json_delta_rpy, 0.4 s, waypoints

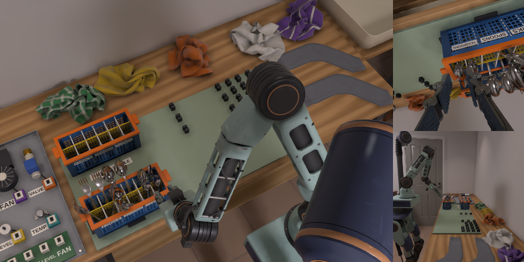R 320 290 1023, 67 -1 -74, 1 100 0, 28. Base. Camera -107 456 2134, 44 -27 -86, -49 -87 2

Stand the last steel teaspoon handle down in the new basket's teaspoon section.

{"arm": {"position": {"x": -29.6, "y": 1.0, "z": 56.2}, "rotation": {"roll": 0.2, "pitch": -0.1, "yaw": 0.1}, "grip": 0.65}, "base": {"forward": 0.1, "left": 0.4, "turn_left": 0.0}}
